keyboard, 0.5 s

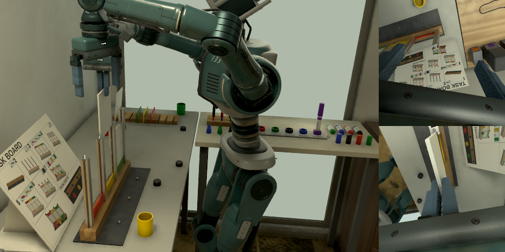R -256 368 1186, 0 100 0, -100 0 8, 4. L -213 274 928, 0 100 0, -56 0 -83, 110. Base. Camera 763, 1 37 93, 100 -3 0

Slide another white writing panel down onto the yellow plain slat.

R> f84 x4
